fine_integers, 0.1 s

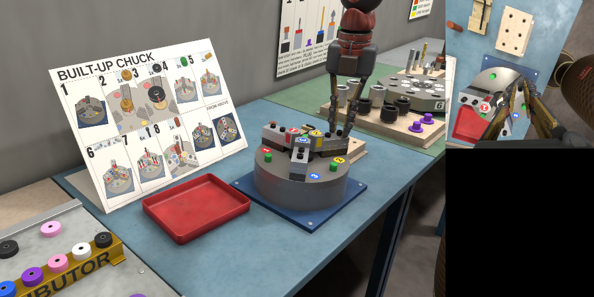R 432 142 152, 0 -1 -100, -84 -54 0, 17. Camera -93 780 507, 75 -47 -47, -53 -85 1
43199,14230,15248,27555,-14984,21,1696

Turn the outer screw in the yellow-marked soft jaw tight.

43435,14484,15119,30627,-6835,-28,1699
